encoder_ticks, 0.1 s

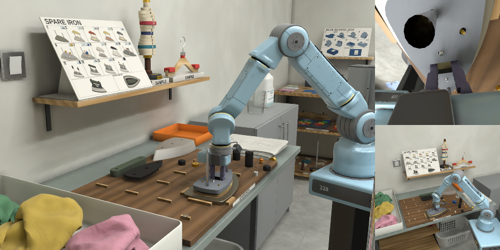R joints 28 40 -6 107 -2 39 -65, 479 -266 57, 0 1 -100, 27 -96 -1, 24. Torso joints 526. Base. Camera 1424 517 513, -69 -69 -22, -70 71 0
2367,2507,1976,3269,2029,2487,1306,24,526,0,0,2048

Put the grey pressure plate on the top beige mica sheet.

2367,2513,1977,3272,2035,2471,1312,36,526,0,0,2048
